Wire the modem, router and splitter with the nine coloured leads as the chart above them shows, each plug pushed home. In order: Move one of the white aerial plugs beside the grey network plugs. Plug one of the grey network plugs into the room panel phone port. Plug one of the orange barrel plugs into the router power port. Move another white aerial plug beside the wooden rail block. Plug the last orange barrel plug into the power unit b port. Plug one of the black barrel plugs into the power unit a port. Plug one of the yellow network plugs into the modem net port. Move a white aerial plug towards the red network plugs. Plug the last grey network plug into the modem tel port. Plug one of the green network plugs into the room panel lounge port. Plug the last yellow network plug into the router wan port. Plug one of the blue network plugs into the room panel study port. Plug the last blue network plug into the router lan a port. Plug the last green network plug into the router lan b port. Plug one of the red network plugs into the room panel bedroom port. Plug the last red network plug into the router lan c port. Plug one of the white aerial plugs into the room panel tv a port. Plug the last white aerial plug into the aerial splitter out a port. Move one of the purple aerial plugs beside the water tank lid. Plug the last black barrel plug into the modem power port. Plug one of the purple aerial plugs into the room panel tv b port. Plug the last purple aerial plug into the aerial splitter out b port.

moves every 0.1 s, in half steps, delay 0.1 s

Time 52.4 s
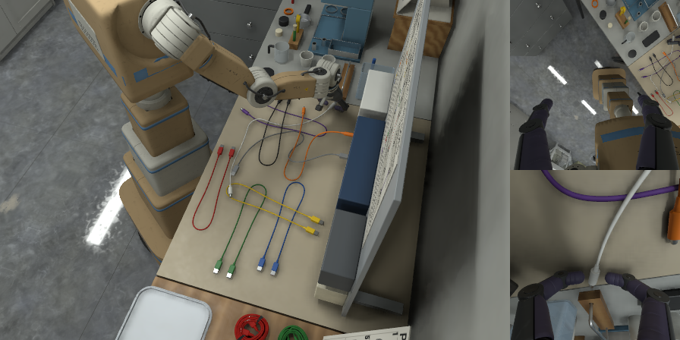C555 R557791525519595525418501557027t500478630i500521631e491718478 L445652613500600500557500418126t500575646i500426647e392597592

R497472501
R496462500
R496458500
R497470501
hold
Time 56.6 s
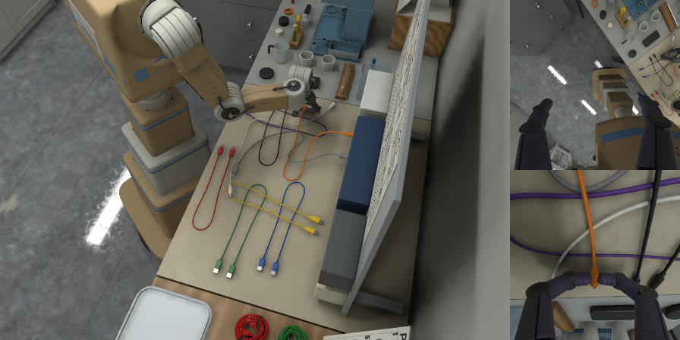C555 R532788520513595528410500543005t500488627i500510629e469731477 L445652613500600500557500418126t500575646i500426647e393597592

R544442482499554502500t500513492i500477483
R554458477499560502500t500514491i500476481
R559462473501562498500t500513492i500478483
R555464471501562494500t500509495i500482488
R547470461502562492500t500506497i500487492
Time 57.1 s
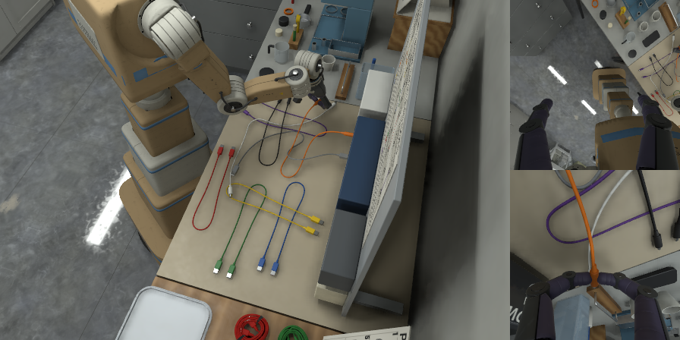C555 R545775515524595519440499580005t500488628i500510629e472729481 L445653613500600500557500418126t500575646i500426647e393597592

R536484449501562494500t500505498i500489493
R522500436501560498500
R513514428499558502500
R511524425500558504500
R513528428500554504500
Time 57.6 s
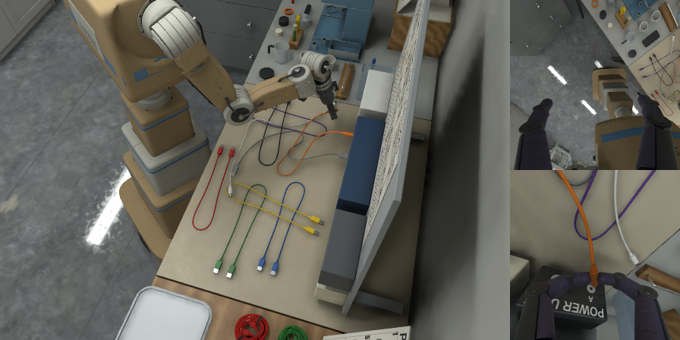C555 R554774500533594503493499600006t500487629i500510630e476729470 L445652613500600500557500418126t500575646i500426647e392597592

R524526445501546503500
R531524465500534500500t500508496i500486491
R523514481500520500500t500510495i500484489
R509504494t500511493i500481486
R500496500499502497500t500510494i500482487
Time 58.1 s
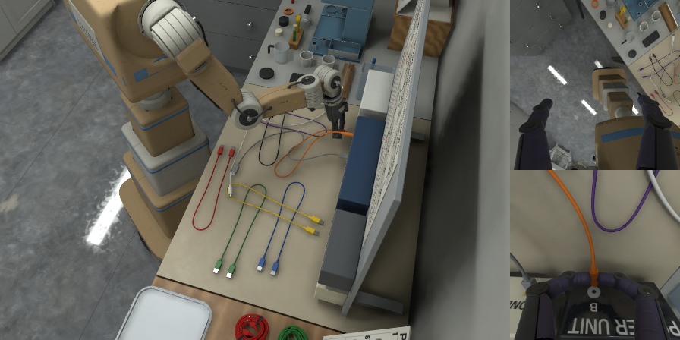C555 R561781487529595491530499595006t500488629i500510630e482726464 L445652613500600500557500418126t500575646i500426647e392597592

R497496501t500506497i500487492
Rt500505498i500488493
hold
hold
R505498499501502505500
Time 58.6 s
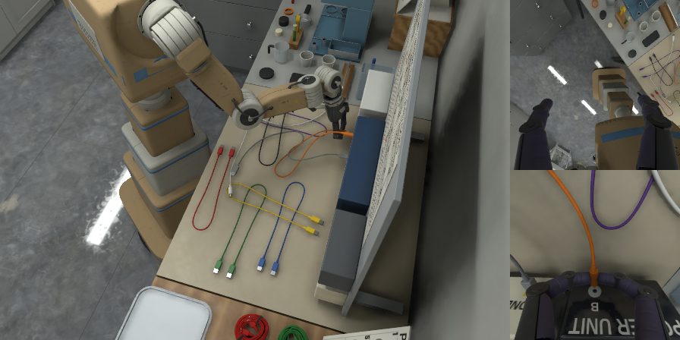C555 R561781486530595491531499595006t500487629i500510630e482726464 L445652613500600500557500418126t500575646i500426647e392597592

R512498500503506511500
R512498500
R508496498
R507494497
R508494498
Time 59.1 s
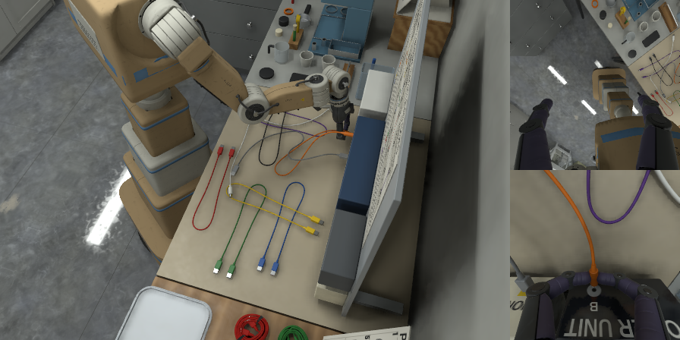C555 R564782486525596491534500594006t500487629i500510630e486723467 L445653613500600500557500418126t500575646i500426647e392597592

R509494496
R510494495
Rt500508495i500486490
Rt500510494i500484488
Rt500511493i500481486
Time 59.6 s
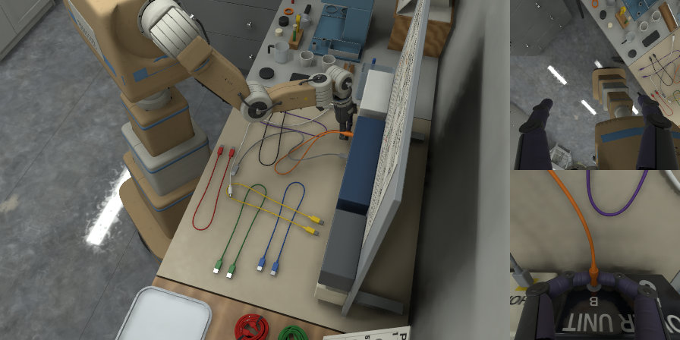C555 R566782485525596491533500594006t500487629i500510630e488721467 L444652613500600500557500418126t500575646i500426647e392597592

Rt500513493i500479484
R504496498t500515491i500476481
R507496497
R509494496t500516491i500474480
R512494496
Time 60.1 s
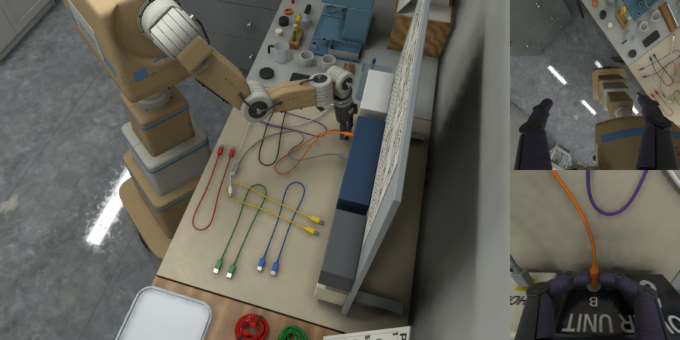C555 R566782485525596491533500594005t500488628i500510630e489721467 L444652613500600500557500418126t500575646i500426647e393597592

R515494495
R516494493
R512494496
R512494496
Rt500516489i500475481
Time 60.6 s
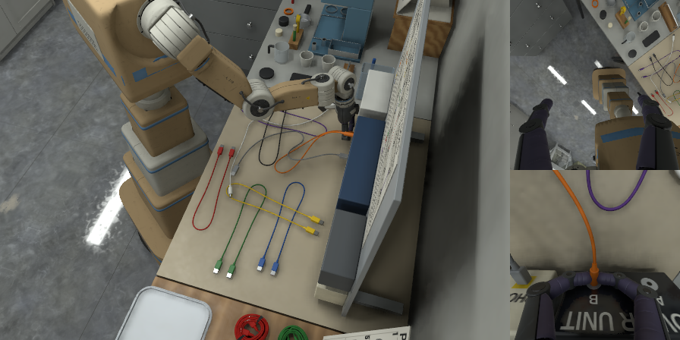C555 R568782485525596491533501594005t500488629i500509630e490720467 L444653613500600500557500418126t500575646i500426647e393597592

hold
hold
R505496499
R500496500500500500500t500512493i500480487
R499496502t500504498i500492496
Rt500499500i500501500
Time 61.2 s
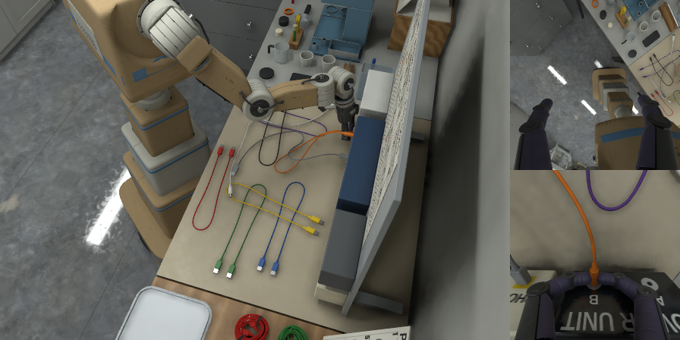C555 R568782485525596491533501594005t500488628i500510630e490720467 L445653613500600500557500418126t500575646i500426647e393597592

R500498500t500497500i500503500
Rt500496500i500505500
Rt500493500i500509500
Rt500492501
Rt500498501
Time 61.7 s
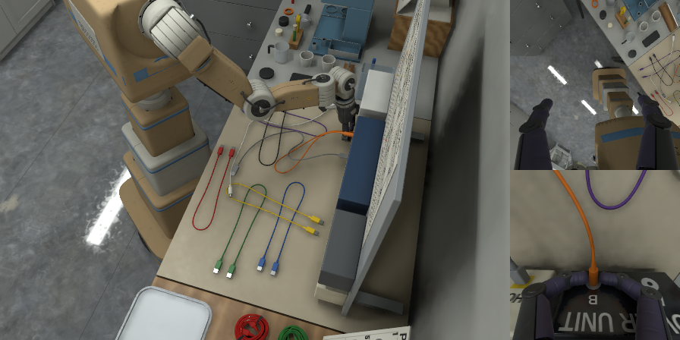C555 R568782485525596491533501594016t500482629i500515630e490720467 L445653613500600500557500418126t500575646i500426647e393597592

Ri500501501
hold
R495494501
R489482503
R482468506500498500500t500498500i500502500
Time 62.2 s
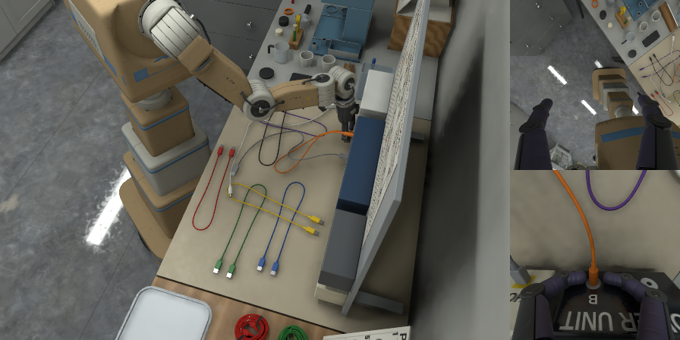C555 R568782485525596491533501594022t500480630i500519631e490720467 L445652613500600500557500418126t500575646i500426647e392597592

R472456511501490498500
R465452519499480495500i500502500
R464464544497468489500
R466480571498456487500
R469492586499450486500
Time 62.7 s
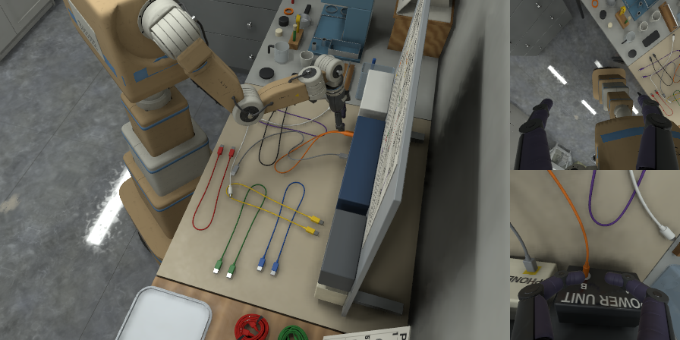C555 R560772493532595495515500599026t500478630i500521631e483725468 L445652613500600500557500418126t500575646i500426647e392597592

R471502590499450486500
R461506587501450487500
R453502581504450486500
R444498573506448487500
R437498565505448491500
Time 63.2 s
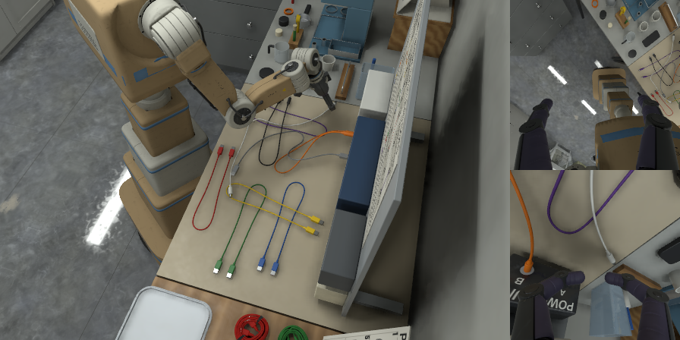C555 R551773516542590513469501595026t500478630i500521631e476729468 L445652613500600500557500418126t500575646i500426647e393597592

R433500560505448496500
R431504556504446498500e462514528
R432510550500444500500e469508540
R435512545498442503500e484500546
R437518541497442505500e498494546
